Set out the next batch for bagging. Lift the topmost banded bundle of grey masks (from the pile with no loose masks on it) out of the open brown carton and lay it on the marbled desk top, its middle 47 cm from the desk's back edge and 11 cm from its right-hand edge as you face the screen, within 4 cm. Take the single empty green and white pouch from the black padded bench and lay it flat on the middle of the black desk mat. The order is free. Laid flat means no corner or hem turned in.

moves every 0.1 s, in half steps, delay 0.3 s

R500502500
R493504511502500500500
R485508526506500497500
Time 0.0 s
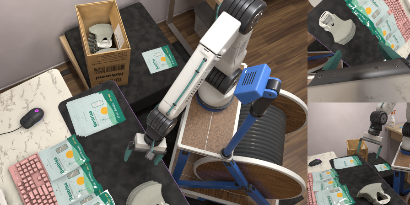C563 R496810347471590468405470501110

R472512550510500497500
R461518570512498496500
R452520585515498494500
R448520593515498492500
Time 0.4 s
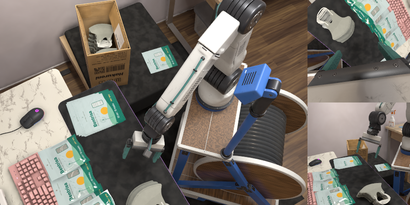C563 R494811351472591470404471500110

R448520597515498492500
R451520601515498490500
R453520601513496490500
R453520601511496491500
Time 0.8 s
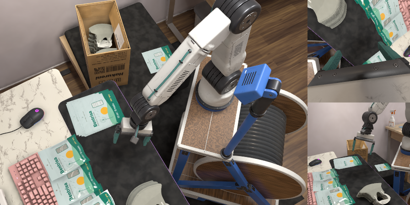C563 R484815370477595479403476496110

R455518601509496489500
R456518600508496487500
R459516602506496487500
R461518602504496487500
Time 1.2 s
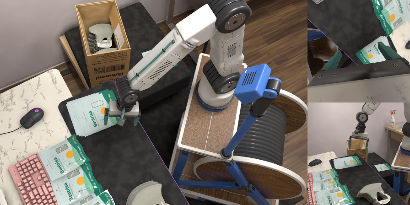C563 R473819392485598487402484491110

R461518604502496488500
R463516602500496488500
R467516603500496488500
R469516603498494488500
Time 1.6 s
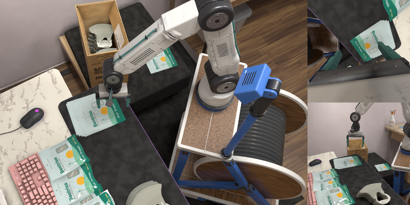C563 R464822414496599489401494488110

R469516603496494488500
R471516603494496489500
R473516602495496491500
R475516604493494491500
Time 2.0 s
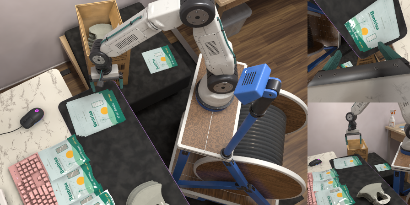C563 R458825434504599488401502484110

R477516604491494491500
R479516604489494491500
R481516603489496493500
R481516605487496494500
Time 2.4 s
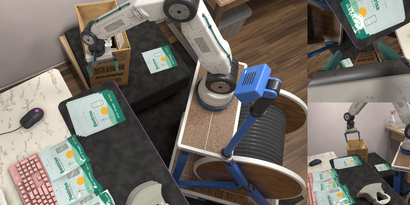C563 R451828460514597482403510480110

R483516603485494496500
R485516605485496496500
R487516603484496498500
R489522602484496500500
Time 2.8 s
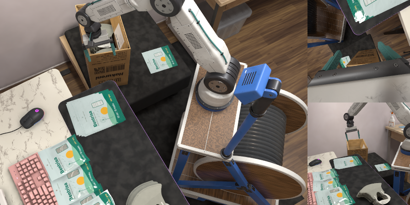C563 R447831483520594473404513475110

R492536596484496500500
R495556587482496502500
R500574575484496504500
R502586562486498504500
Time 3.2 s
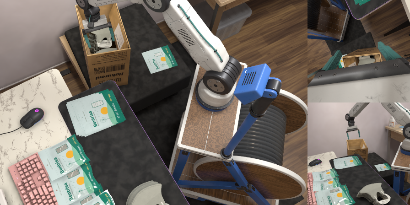C563 R445835505522590462405510470110

R502588550486498504500
R502584546488498504500
R503566536492498503500
R501546526494500503500
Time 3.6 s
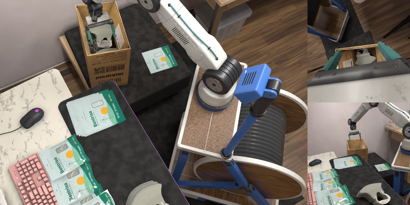C563 R444851521521585451406504467110

R502524514
R501512506
hold
hold
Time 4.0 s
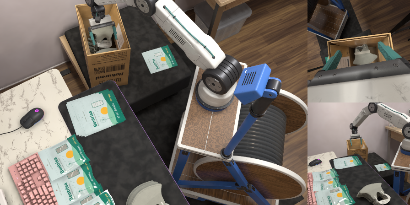C563 R445864528519582446406500466110

R500504498
R500520498
R502540500
R502564500
R502584500
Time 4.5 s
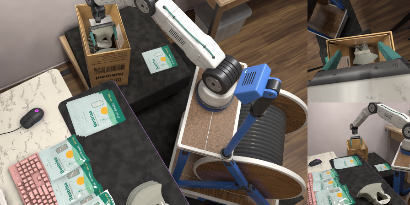C563 R445864528519582446406500466110

R502596498
R502598498
R502590498500502500500
R502580498
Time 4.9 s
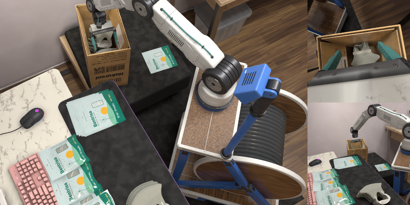C563 R445877528519582446406500466110

R502564498
R502550498
R502542498
R500540498
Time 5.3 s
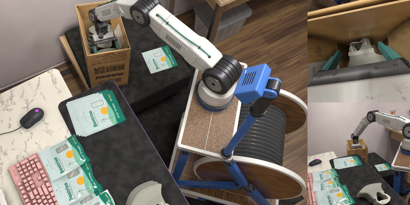C563 R446897528519582446406500467110

R502538498
R502532498
R500520498
hold
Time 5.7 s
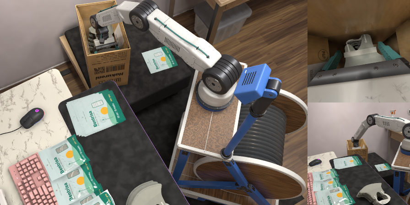C563 R446906527519582446406500467110

hold
hold
R500502500500500500462
hold
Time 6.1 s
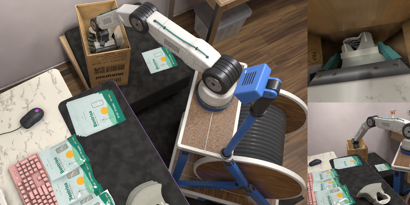C563 R446910527519582446406500467110

hold
hold
hold
hold
R501492504
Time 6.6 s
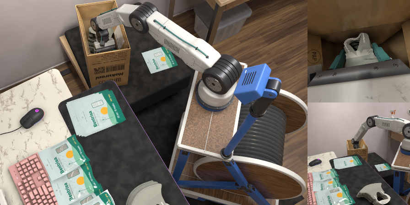C563 R446910527519582446406500467074

R497476508
R496456513
R494442517
R494426517
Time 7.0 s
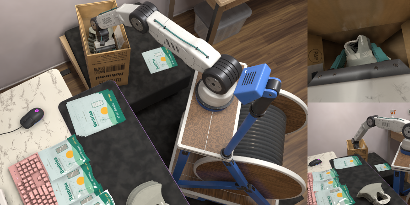C563 R446909527519582446406500467074

R496412515
R496400513
R496396513
R496392513
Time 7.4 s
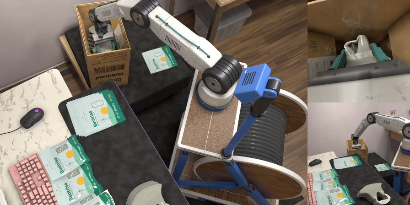C563 R445895531519582446406500467073

R496394513
R491396505500502500500
R481398492500506500500
R464410472502514500500
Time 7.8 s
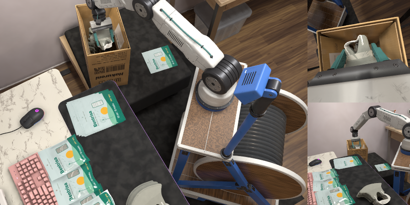C563 R444871533519582446406500467073

R449432448502522498500
R436456430504528498500
R431480420504532499500
R429494416504534499500
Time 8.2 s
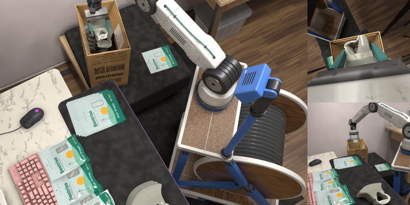C563 R438850530515583446403501475073

R429500416504534499500
R429498416504532499500
R429500416504532499500
R429500416506534499500
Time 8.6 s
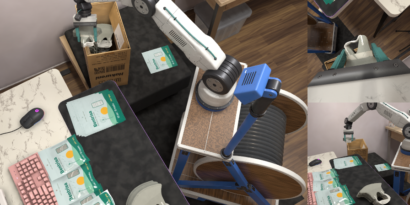C563 R425846515505584446400502495073

R431500416506534499500
R431498416504534499500
R431498418504534499500
R429498418504532499500
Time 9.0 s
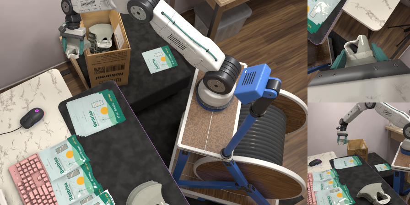C563 R409846496492586450402503520073

R429500418506532499500
R431500418506532499500
R431498418504534499500
R431498420504534499500
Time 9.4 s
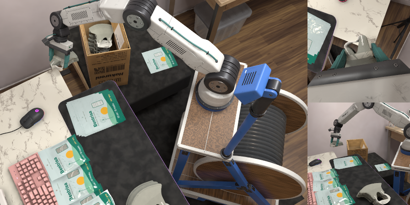C563 R393845478481588456410503544073

R431500418504532499500
R436506424504530501500
R445518434504526501500
R459536451504518499500
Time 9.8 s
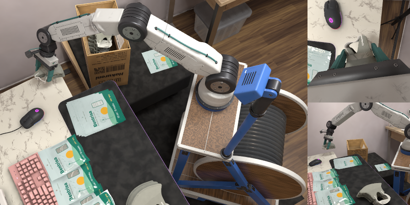C563 R376844458472590466427502568073

R474556467502510500500
R486560482
R491556491
R495544495
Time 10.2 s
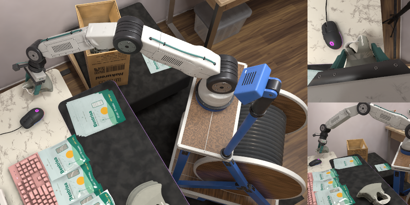C563 R365850445467591474439500579073

R498534496
R500522498
hold
hold
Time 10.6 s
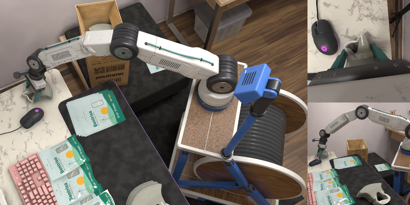C563 R363861443466591475439500580073

hold
hold
R500504502
hold
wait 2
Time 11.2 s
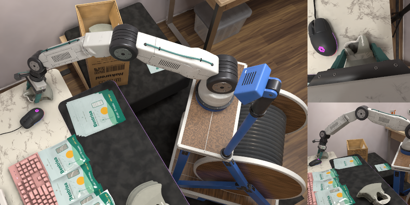C563 R363863442466591474439500580073

hold
R500502500500500500537
hold
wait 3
R502500500
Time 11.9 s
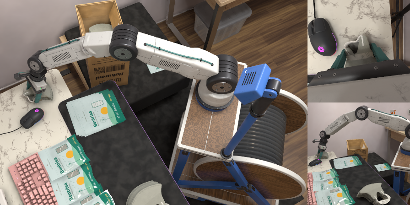C563 R363863443466591474440500580073

hold
hold
hold
R500502500
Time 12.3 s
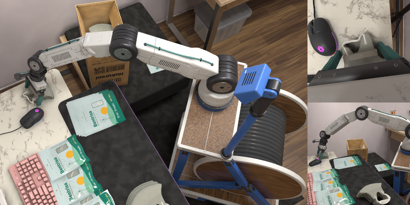C563 R363863443466591474440500580110

hold
R500500500
R502486504
R507468505
R513442510
R520424516
R540426529500504500500
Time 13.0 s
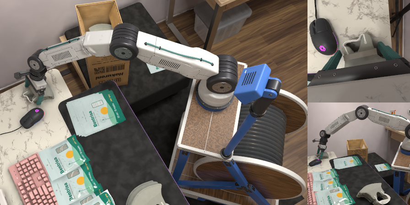C563 R364860443466591474439500580110

R560446545500510498500
R574474557500514498500
R583500562498514498500
R587514565498514500500
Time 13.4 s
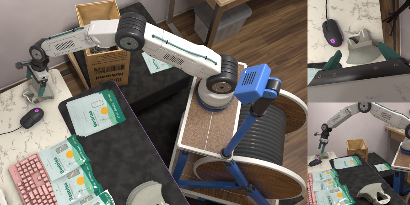C563 R371845448466591475441500581110

R587514565500516500500
R587514565500516498500
R587514565500516498500
R587516565500516498500
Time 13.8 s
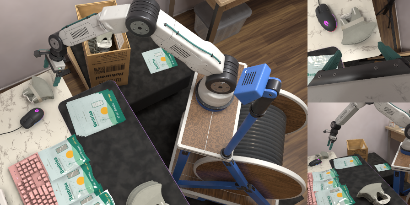C563 R389845462463590478451501587110

R587514563500516498500
R587514563500516498500
R587514563500516498500
R587516565500516498500
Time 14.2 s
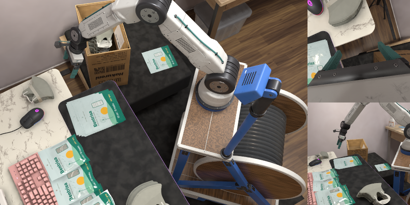C563 R405847474461590482461502592110

R587514565500516498500
R587514565500516498500
R585514564498516500500
R587516565498516500500
